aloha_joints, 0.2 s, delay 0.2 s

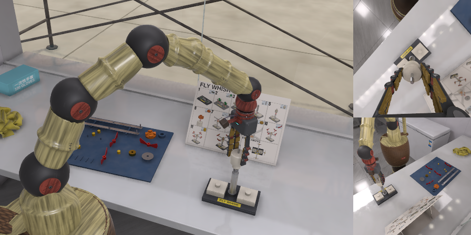R joints 40 26 24 75 0 53 0, 544 -428 218, 1 -1 -100, 64 77 0, 52. Torso joints 261. Base. Camera -560 -587 1094, 78 29 -55, 37 -93 4
[0.697, 0.459, 0.413, 1.316, 0.003, 0.934, -0.006, 0.40, 0.261, 0.000, 0.000, 0.000]

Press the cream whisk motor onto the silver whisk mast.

[0.698, 0.477, 0.413, 1.307, 0.006, 0.936, -0.009, 0.31, 0.261, 0.000, 0.000, 0.000]
